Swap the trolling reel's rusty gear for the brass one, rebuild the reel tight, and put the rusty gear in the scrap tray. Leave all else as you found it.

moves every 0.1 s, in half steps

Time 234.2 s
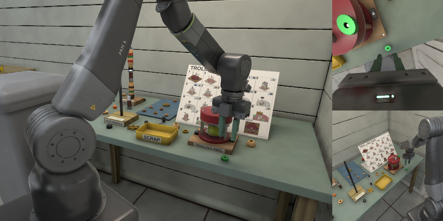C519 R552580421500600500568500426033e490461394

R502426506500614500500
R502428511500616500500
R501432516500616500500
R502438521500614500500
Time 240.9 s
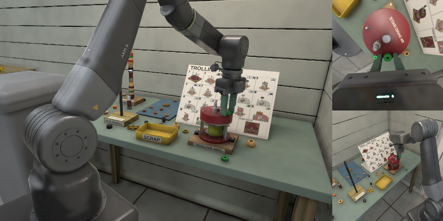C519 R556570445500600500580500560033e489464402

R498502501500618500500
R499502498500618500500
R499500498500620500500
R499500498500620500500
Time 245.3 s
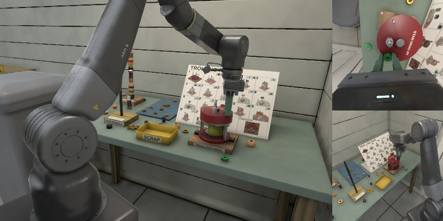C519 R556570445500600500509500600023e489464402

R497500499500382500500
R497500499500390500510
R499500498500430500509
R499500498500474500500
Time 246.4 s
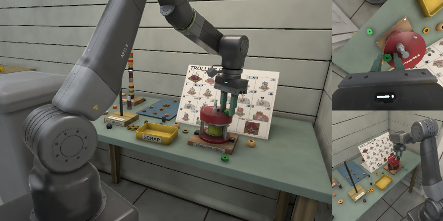C519 R556569446500600500447500585032e489464402

R499500498500550500500
R499500498500600500500
R499502498500618500500
R499502498500618500500
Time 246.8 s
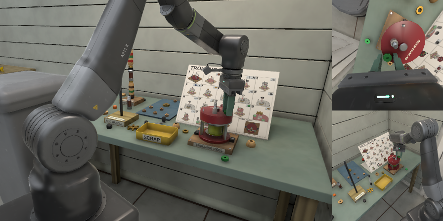C519 R556569445500600500503500600032e489464402

R499502498500618500500
R500500500500618500500
R500500500500618500500
R499502498500618500500
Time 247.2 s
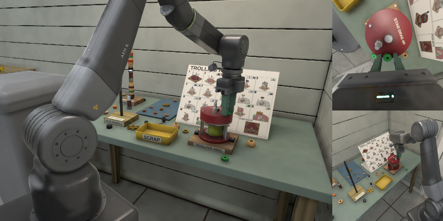C519 R556569445500600500573500569032e489464402

R499502498500620500500
R499500498500620500500
R498500501500618500500
R498502501500618500500
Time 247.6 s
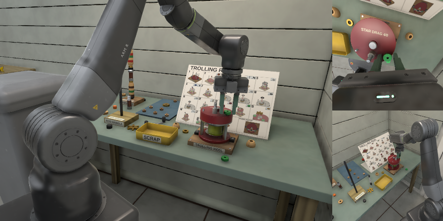C519 R556569445500600500597500475032e489464402

R499502498500618500500
R499502498500618500500
R499500498500620500500
R500500500500620500500
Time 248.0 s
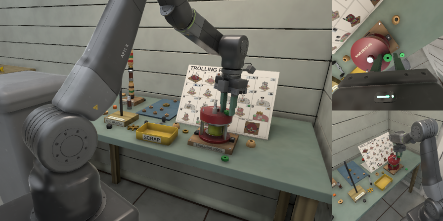C519 R556569445500600500552500414032e489464402

R500500500502618499500
R499502498502618499500
R499502498500618500500
R499502498500618500500
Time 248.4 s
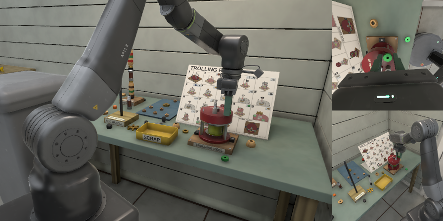C519 R556569445500600500455500411032e489464402

R500502500500618500500
R500500500502620499500
R499500498502620499500
R497500499500618500500
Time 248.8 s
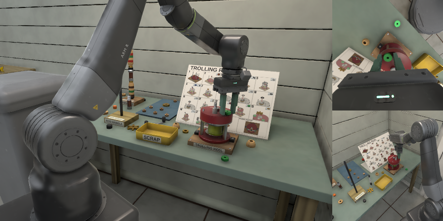C519 R556569445500600500402500479032e489464402

R497502499500618500500
R500502500500612500468
R500500500500572500500
R499502498500522500500
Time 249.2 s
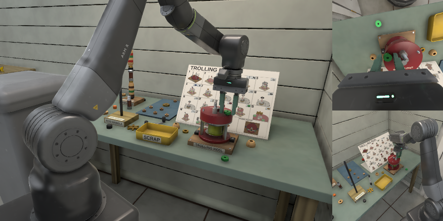C519 R556569445500600500414500551031e490464402

R499502498502458499500
R499502498500406500500
R499502498500384500500
R499502498500380500500
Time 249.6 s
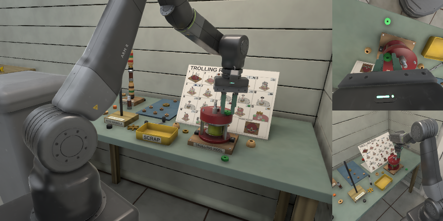C519 R556569445500600500400500498023e489464402

R499502498500380500500
R499502498500380500500
R499502498500382500500
R499502498500382500500
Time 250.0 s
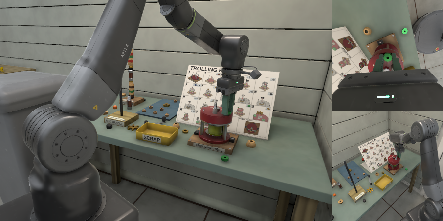C519 R556569445500600500439500421023e489464402

R500502500500380500500
R500502500500380500500
R500502500500380500500
R500502500500380500500
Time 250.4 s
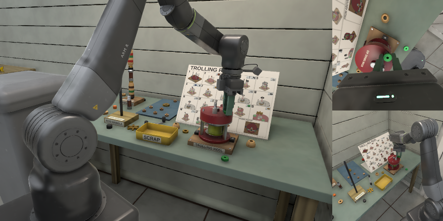C519 R556569445500600500513500401023e489464402

R500502500500380500500
R500502500500382500500
R500502500500382500500
R500502500500380500500
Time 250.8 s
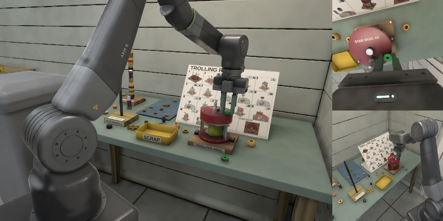C519 R556569445500600500591500458023e489464402

R500502500500380500500
R500502500500380500500
R500502500500380500500
R498502501498382501500
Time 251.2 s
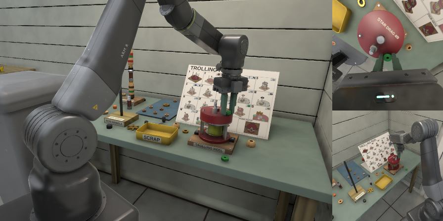C519 R556569445501600500589499545023e489464402

R498502501498382501500
R498502501500380500500
R497502499500380500500
R497502499498380501500
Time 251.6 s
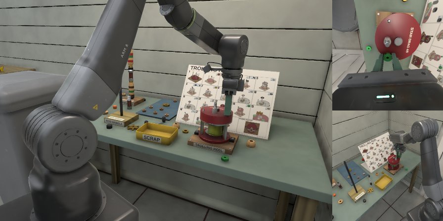C519 R557569445501600500520500598023e489464402

R497502499498380501500
R499502498498390501510
R499502498500432500509
R499502498500474500500
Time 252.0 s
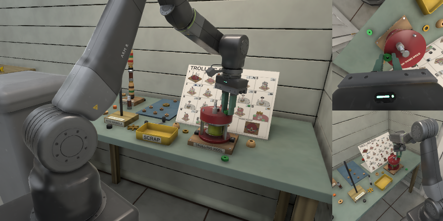C519 R556569445500600501449500586023e489464402

hold
hold
hold
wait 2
R498500501500550500500
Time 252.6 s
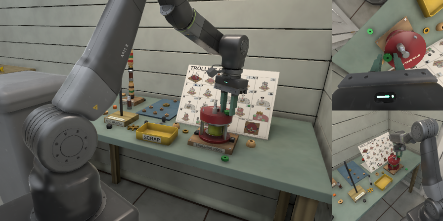C519 R556569445500600500447500585032e489464402

R498500501500600500500
R499502498500618500500
R499502498500618500500
R499500498500618500500
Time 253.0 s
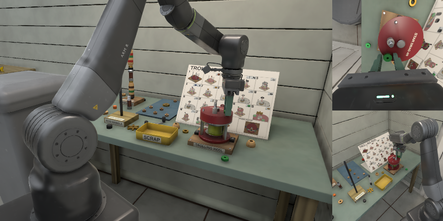C519 R556569445500600500525500597032e489464402

R500500500500618500500
R500502500500620500500
R499502498500620500500
R499500498500618500500
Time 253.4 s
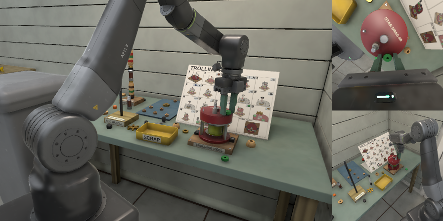C519 R556569445500600500586500551032e489464402

R499500498500618500500
R500502500500618500500
R500502500500618500500
R498502501500620500500
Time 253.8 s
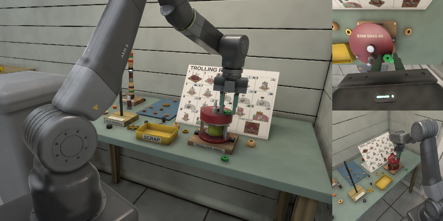C519 R557569445500600500589500455032e489464402

R497500499500620500500
R499500498500618500500
R499502498500618500500
R500502500502618499500
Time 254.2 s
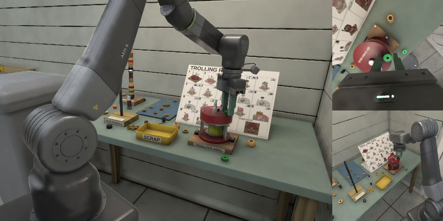C519 R556569445500600500520500402032e489464402

R500502500502618499500
R499500498500620500500
R499500498500620500500
R497500499500618500500
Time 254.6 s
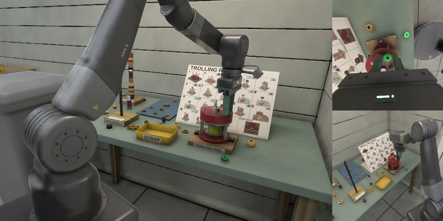C519 R556569445500600500436500423032e489464402

R497502499500618500500
R500502500500618500500
R500502500500618500500
R499502498502618499500
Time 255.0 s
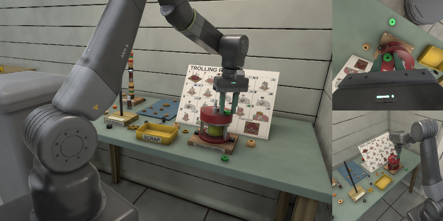C519 R556569445500600500400500501032e489464402

R499500498502612499468
R499500498500572500500
R500502500500522500500
R500502500500458500500
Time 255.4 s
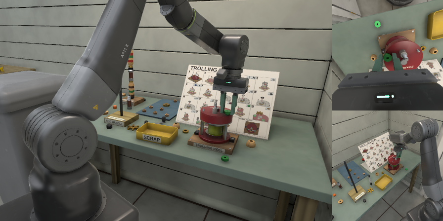C519 R556569445500600500414500552024e489464402

R500500500500406500500
R500500500500384500500
R500500500500382500500
R500500500500382500500
